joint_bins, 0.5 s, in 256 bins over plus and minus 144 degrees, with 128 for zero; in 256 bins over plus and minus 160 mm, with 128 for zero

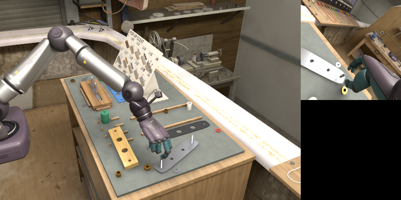R joints -14 57 -61 87 36 31 24, 579 -310 96, 1 -3 -100, 34 -94 3, 29, tips 15 25 124, 24 69 125, 7 69 125, -10 40 66, -21 39 60. Torso joints 706. Base. Camera 223 -1011 792, 35 78 -52, 91 -41 0

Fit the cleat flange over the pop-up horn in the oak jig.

129 128 129 128 128 127 127 78 128 128 128 128 128 128 128 128 128 128 128 128 128 128 128 128 128 128 128
